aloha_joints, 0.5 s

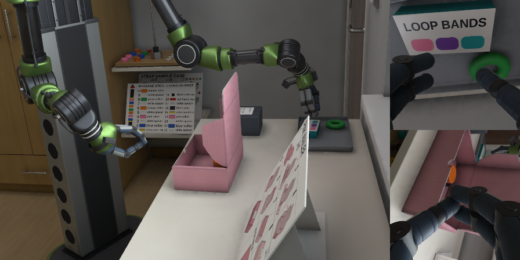R joints 17 -17 117 27 -97 -92, 387 -131 864, 23 89 -40, 3 40 91, 0, tips 0 -4 144, 12 4 147, -12 5 146. L joints 22 20 75 -38 -73 -90, 602 497 807, 30 6 -95, -21 98 0, 41, tips 0 30 145, 12 -28 146, -12 -29 146. Torso joints 627. Base. Camera 1384 -961 1390, -64 68 -36, 75 66 -8
[0.391, 0.344, 1.312, -0.663, -1.281, -1.563, 0.33, 0.000, 0.030, 0.145, 0.012, -0.028, 0.146, -0.012, -0.029, 0.146, 0.304, -0.300, 2.036, 0.469, -1.692, -1.602, 0.00, 0.000, -0.004, 0.144, 0.012, 0.004, 0.147, -0.012, 0.005, 0.146, 0.627, 0.000, 0.000, 0.000]

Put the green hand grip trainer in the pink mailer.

[0.434, 0.543, 0.948, -0.712, -1.133, -1.418, 0.32, 0.000, 0.030, 0.146, 0.012, -0.029, 0.146, -0.012, -0.028, 0.146, 0.305, -0.302, 2.037, 0.470, -1.693, -1.603, 0.00, 0.000, -0.002, 0.144, 0.012, 0.001, 0.145, -0.012, 0.004, 0.146, 0.627, 0.000, 0.000, 0.000]
